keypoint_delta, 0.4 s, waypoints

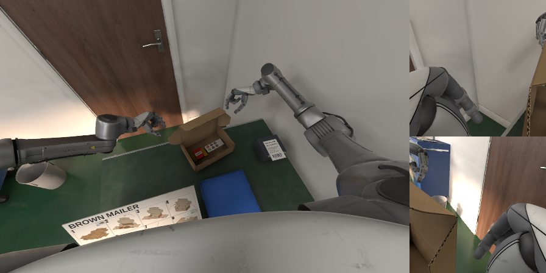R 142 630 569, -33 88 -35, -86 -13 50, 18, tips 15 27 134, 16 75 135, 7 47 80, -11 44 72. L -204 628 436, 51 86 -3, -24 11 -96, 17, tips 15 -27 135, 17 -74 136, 7 -47 80, -11 -43 72. Base. Head -9 57. Camera 831, 0 84 54, 100 0 0

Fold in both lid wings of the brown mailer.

R530507439524514528530515504t501504500i500494500m501500500r500500500 L494501471511494512495500502t501494498i500506499m500500499r500500499 B500500500 E499500
